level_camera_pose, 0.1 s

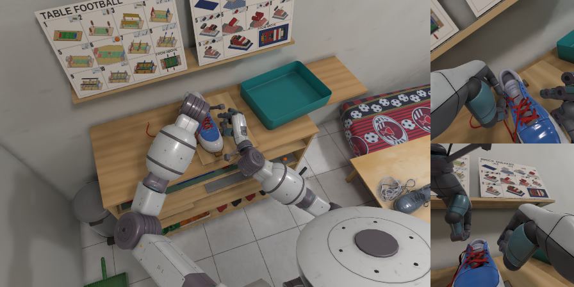R 27 926 739, -59 40 70, 28 -71 65, 0, tips 30 55 100, 26 60 154, 8 54 93. L -82 911 744, 1 99 13, 32 12 -94, 1, tips 24 -42 133, 27 -74 136, 9 -54 93. Base. Camera 1826, 0 84 54, 100 0 0
R507731435441540570528429565000t500500500i500500500m500500500 L480728436501599513532512406001t500500500i500500500m500500500 B500500500

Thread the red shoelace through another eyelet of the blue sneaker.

L481729437500599513531512406001
